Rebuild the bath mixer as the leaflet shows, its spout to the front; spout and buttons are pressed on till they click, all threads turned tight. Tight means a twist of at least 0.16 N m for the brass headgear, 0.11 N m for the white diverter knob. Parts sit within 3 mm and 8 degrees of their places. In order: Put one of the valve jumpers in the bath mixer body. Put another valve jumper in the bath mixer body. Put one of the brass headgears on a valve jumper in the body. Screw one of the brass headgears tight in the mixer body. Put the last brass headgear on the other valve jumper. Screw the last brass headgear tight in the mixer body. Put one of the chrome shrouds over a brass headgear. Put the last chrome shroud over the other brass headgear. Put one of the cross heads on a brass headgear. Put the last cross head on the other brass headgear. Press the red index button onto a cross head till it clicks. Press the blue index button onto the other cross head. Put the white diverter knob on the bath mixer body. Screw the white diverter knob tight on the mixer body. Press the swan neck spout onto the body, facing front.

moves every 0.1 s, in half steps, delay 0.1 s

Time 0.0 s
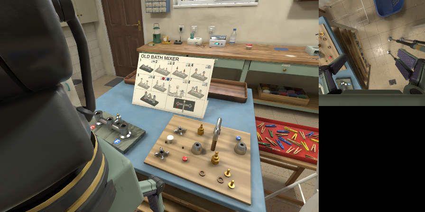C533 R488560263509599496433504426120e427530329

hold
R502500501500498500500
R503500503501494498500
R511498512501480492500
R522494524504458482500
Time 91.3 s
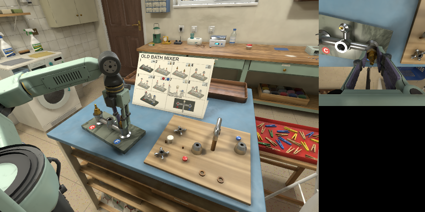C533 R462600375500600500581500442025e380554339

R500500500500608500500
R500500500500610500500e501504503
R500500500500608500500e501492498
R500500500500608500500
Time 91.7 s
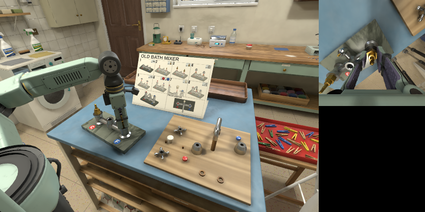C533 R462600376500600500515500401025e380553339

R500500500500608500500e500498500
R501500498500608500500e499494497
R501500498500608500500
R501500498500610500500e501506503
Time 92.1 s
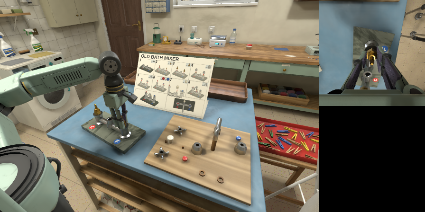C533 R462600376500600500448500415025e380553339

R501500498500608500500e499494497
R501500498500608500500
R501500498500608500500e499496497
R501500498500606500500e499494497
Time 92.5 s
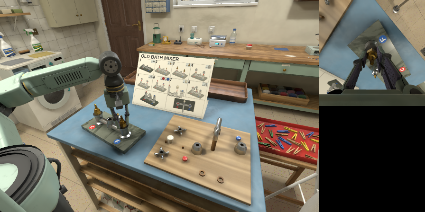C533 R462600376500600500401500488025e381554339

R501500498500606500500
R501500498500584500500
R501500498500560500500
R499500497500536500500
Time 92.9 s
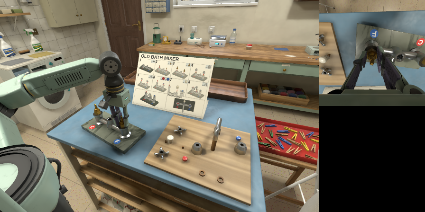C533 R462600376500600500416500554025e381557340

R499500497500520500510
hold
R500500500
R499500502500500500500
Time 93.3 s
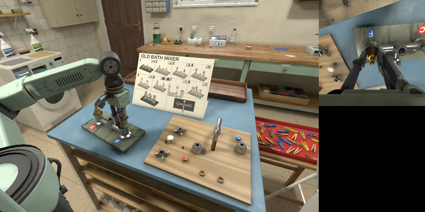C533 R462600375500600500423500564034e381557340

R500500500500496500500
R500500500500478500500
R500500500500454500500
R500500500500426500500
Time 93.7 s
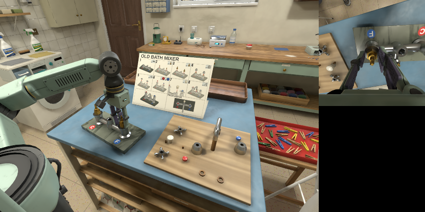C533 R462600375500600500419500559036e381557340

R500500500500404500500
R500500500500396500500e498462487
R500500500501394498500
R500498500501392498500
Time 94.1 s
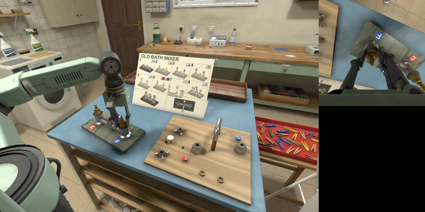C533 R462600375499600500401499489036e381549338

R500500500500390500500
R500500500500392500500
R500500500500394500500
R500498500500392500500e499490496
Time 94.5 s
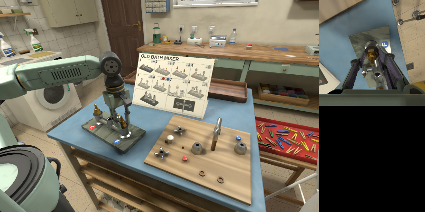C533 R462600375500600500432500427036e381543336

R500498500500394500500
R500502500500392500500e497506501
R500500500500392500500e498502499
R500500500501392498500e497510501
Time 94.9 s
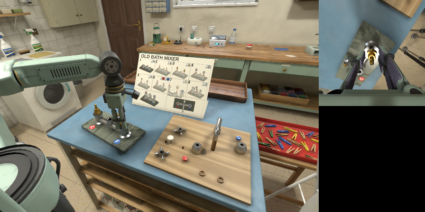C533 R462600375500600500505500400036e381541335

R499500502500390500500e499498497
R500500500500394500500e500500500
R500500500500390500500e500500500
R500500500500392500500e501496498
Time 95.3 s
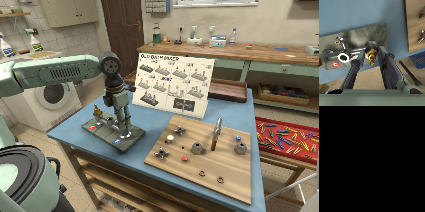C533 R462600375500600500582500443036e381541335

R500500500500394500500e501504503
R500500500500394500500e500500500
R500500500500390500500e501508504
R500500500500390500500
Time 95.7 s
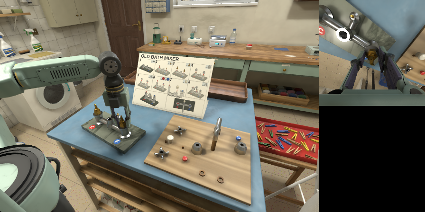C533 R462600376500600500598500518036e381542335

R500500500500392500500e501502503
R500500500500392500500e502498501
R500500500500398500500e500500500
R500500500500416500500e499508502
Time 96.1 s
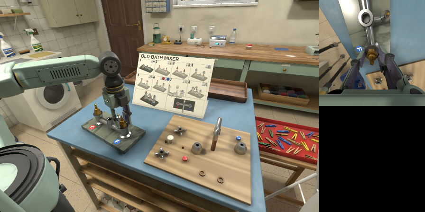C533 R462600376500600500555500584036e381541335

R500500500500442500500
R500500500500466500500
R500500500500482500500
hold
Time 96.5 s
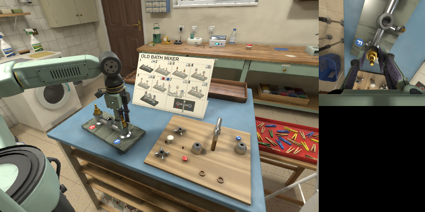C533 R462600376500600500519500598036e381540334

R500500500500498500500
R500500500500500500464
hold
R500500500
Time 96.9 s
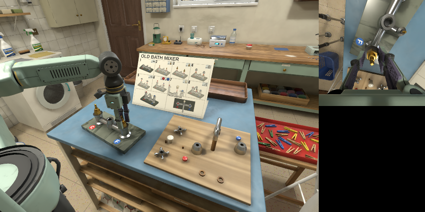C533 R462600375500600500517500598034e381540334

hold
hold
hold
hold
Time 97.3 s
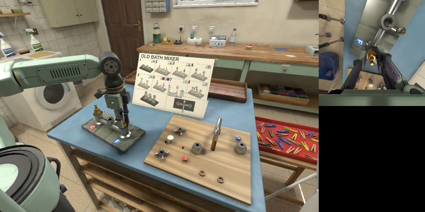C533 R462600376500600500518500598026e381540334

hold
hold
hold
R500500500500522500500
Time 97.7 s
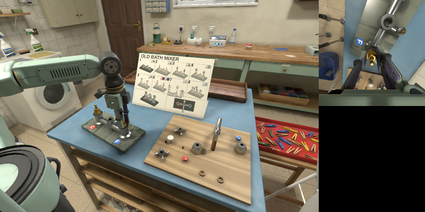C533 R462600376500600500518500598025e381540334

R500500500500548500500
R500500500500576500500e496534513
R500500500500598500500
R500500500500608500500
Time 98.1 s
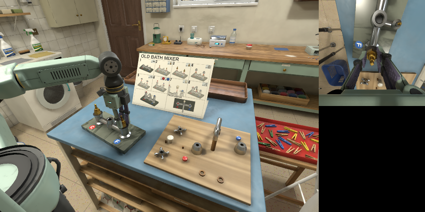C533 R462600376500600500549500587025e381544336

R500500500500610500500
R500500500500610500500e500540513
R500500500500610500500
R500500500500608500500e500500500
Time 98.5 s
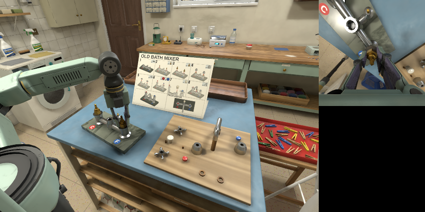C533 R462600376500600500599500516025e380555339

R500500500500610500500
R500500500500612500500e501492498
R500500500500610500500e501494498
R500500500500608500500
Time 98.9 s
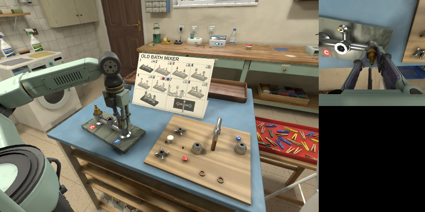C533 R462601376500600500578500438025e380553339

R500500500500608500500e500498500
R500500500500610500500
R500500500500612500500e501504503
R500500500500612500500e499494497
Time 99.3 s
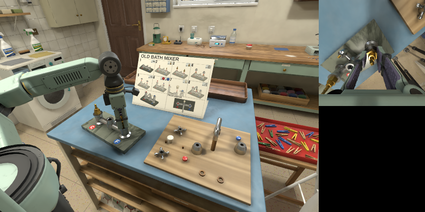C533 R462601376500600500521500402025e380554339

R500500500500612500500
R500500500500612500500e499494497
R500500500500606500500e497488495
R500500500500584500500
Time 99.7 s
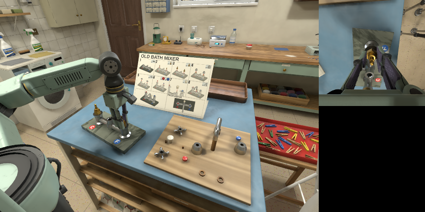C533 R462601376500600500441500419025e380553339

R500500500500562500500
R500500500500536500500
R500500500500520500500
hold
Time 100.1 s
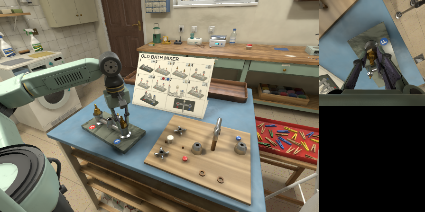C533 R462601376500600500411500454025e381554340

hold
hold
R500500500500502500511
hold
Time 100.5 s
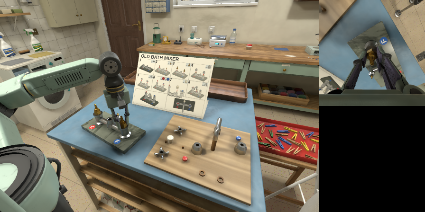C533 R462601376500600500409500458025e381555340

hold
hold
hold
hold
R500484500
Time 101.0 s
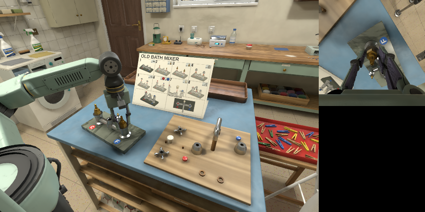C533 R462601376500600500409500458037e381555340

R500466500e503460490
R500436500e504430480
R501406498503498497500
R511394497514492483500
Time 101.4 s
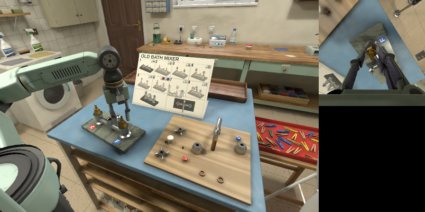C533 R462593376500600500409500458037e381547338

R520396498527484469522
R525404495533480458500
R530412493532478454500
R537416491532476447500
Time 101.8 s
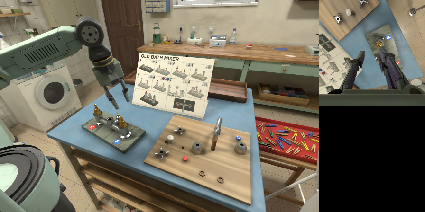C533 R465571375518597517416524452040e377542330

R545420490527476444500
R560426484515474442500
R580432475503472438500
R599452467484474444500
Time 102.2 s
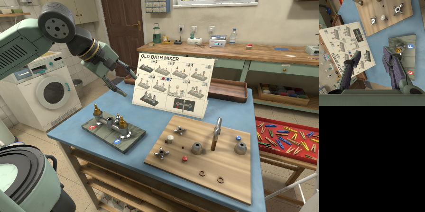C533 R477552372550576542448565445059e370548323

R614472461467478452500e531472533
R621490459457482459500
R621504457450482465500
R619520457446482472500
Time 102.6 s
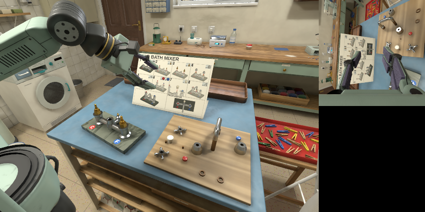C533 R498547365566566537477564427059e376542329

R607540461448482479500
R593572465451482484500e557502557
R576602472456482488500e548526558
R557622481462482494500e538524544
